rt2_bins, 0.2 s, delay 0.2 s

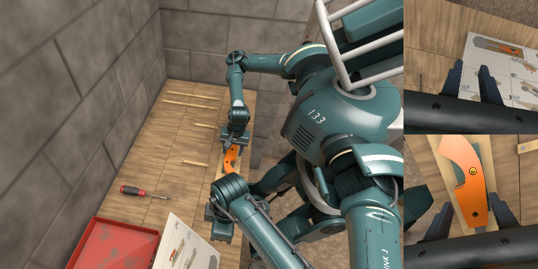R 282 -122 70, 0 2 -100, 98 -20 0, 57. L 351 270 240, 1 0 -100, 15 99 0, 26. Base. Camera 399 502 878, 1 -66 -75, -100 -3 1

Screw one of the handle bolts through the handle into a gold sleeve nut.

0 124 95 127 128 128 156 145 128 128 128 128 128 128 195 128 128 128
